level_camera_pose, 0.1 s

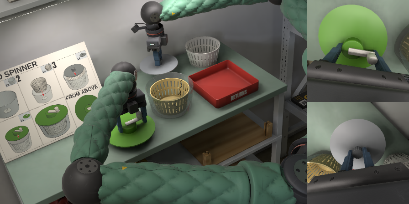R -92 1004 1621, 1 100 0, 22 0 98, 26. L -192 1056 1300, 0 100 0, 89 0 47, 84. Camera 1963, -7 60 80, 99 11 0
R477751655501600500522500598026 L452764575500600500589500547084

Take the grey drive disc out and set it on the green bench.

R477763655501600500522500598000 L452764575500600500589500546074
